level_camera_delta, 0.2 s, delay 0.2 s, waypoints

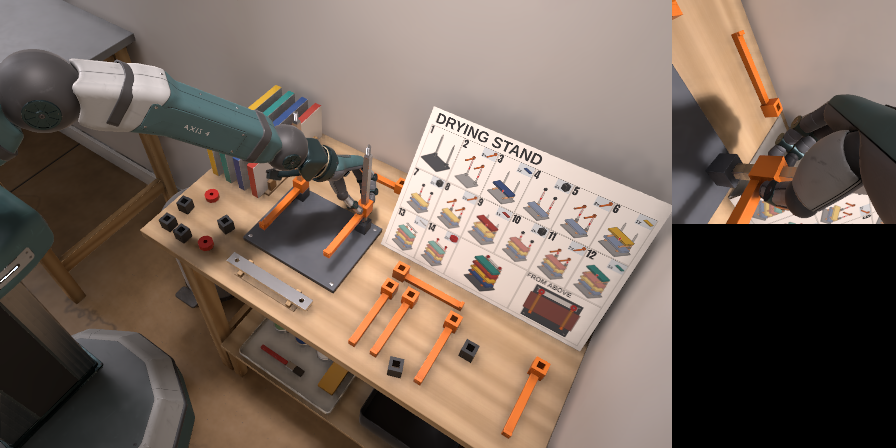R 58 780 658, 41 86 -29, 57 1 83, 20, tips 14 29 124, 24 64 125, 7 64 125. Base. Camera 874, 0 79 61, 100 -1 0

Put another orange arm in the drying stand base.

R500530500500500500485t501519494i499491497m499491496 B500500500
